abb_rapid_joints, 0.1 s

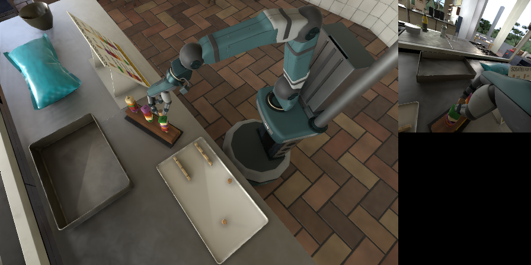R joints -3 8 92 38 31, 638 65 202, 12 32 -94, 93 -36 0, 4, tips 16 33 124, 16 61 125, 7 45 63. Torso joints 504. Camera 583 477 810, -9 -43 -90, -97 23 -1
MoveAbsJ [-3.4,8.4,91.8,38.5,31.1], vmax, fine, tool0;
g_MoveTo 4.5;
Set_thumb [15.9,33.3,124.1];
Set_index [16.4,60.7,125.4];
Set_middle [6.5,44.8,62.7];
Set_torso [504.5];

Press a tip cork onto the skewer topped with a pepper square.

MoveAbsJ [-3.4,8.6,92.0,38.0,31.1], vmax, fine, tool0;
g_MoveTo 0.0;
Set_thumb [17.3,42.3,121.8];
Set_index [17.5,52.1,122.5];
Set_middle [6.5,44.9,62.7];
